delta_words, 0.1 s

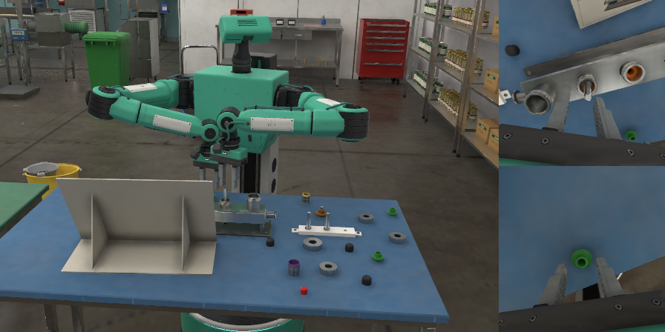R -132 739 1807, 0 100 0, -93 0 36, 42. L -55 634 1570, 0 100 0, -86 0 51, 34. Base. Camera 1634, 1 34 94, 100 -2 0

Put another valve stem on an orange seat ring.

R right 0 L right 49 up 13 near 4 tipaway 0 B500500500
